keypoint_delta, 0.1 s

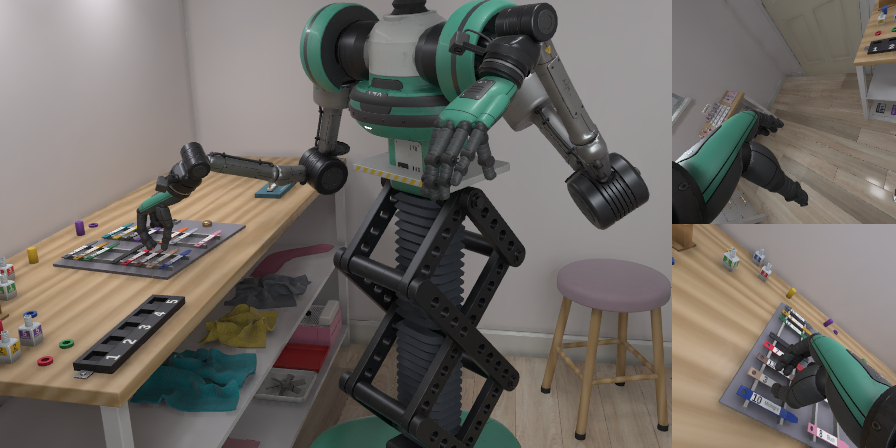R -418 516 1486, -3 100 2, -94 -3 35, 18, tips 15 30 125, 24 63 126, 6 64 125, -10 40 66, -21 39 60. L 157 243 916, 0 100 0, 79 0 62, 96, tips 15 12 123, 21 -106 124, 4 -106 125, -13 -107 122, -28 -104 102. Base. Camera 576, -1 31 95, 100 4 0

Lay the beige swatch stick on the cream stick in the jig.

R500504500496500501504501498t500500500m500499500r500500500l500500500 L500500500 B500500500
